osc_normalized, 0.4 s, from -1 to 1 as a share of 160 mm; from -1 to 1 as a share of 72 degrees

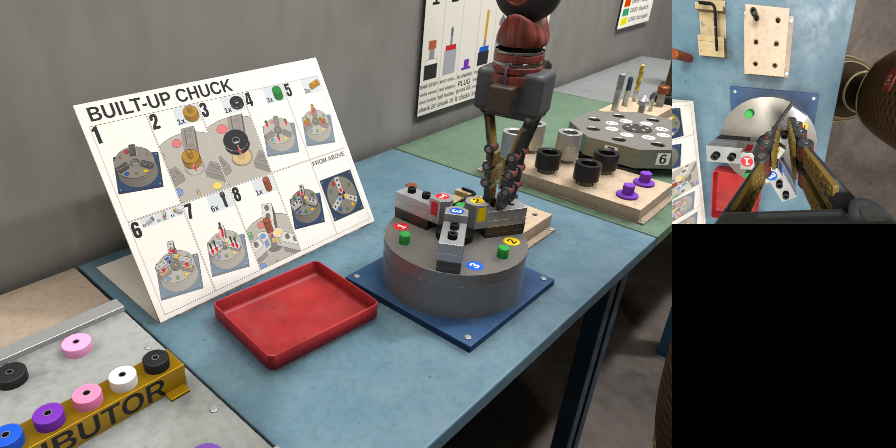R 439 166 151, 0 0 -100, -94 -34 0, 12. Camera -93 780 507, 75 -47 -47, -53 -85 1

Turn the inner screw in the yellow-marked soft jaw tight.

[-0.026, 0.002, 0.006, -0.001, -0.003, -0.473, 0.59]
